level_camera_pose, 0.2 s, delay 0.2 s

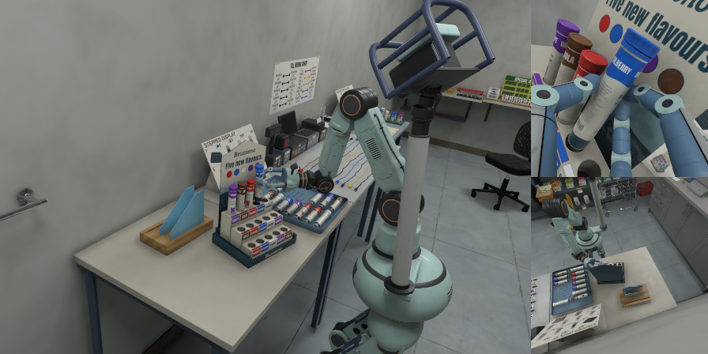R 45 620 1333, -99 0 -14, -14 1 99, 18, tips 0 -30 148, 6 8 148, -8 8 147. Base. Camera 853, 4 41 91, 99 -11 0
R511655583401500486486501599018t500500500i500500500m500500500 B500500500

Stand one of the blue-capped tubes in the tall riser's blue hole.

R511659583401496486486499599003t500527487i495482493m504483493
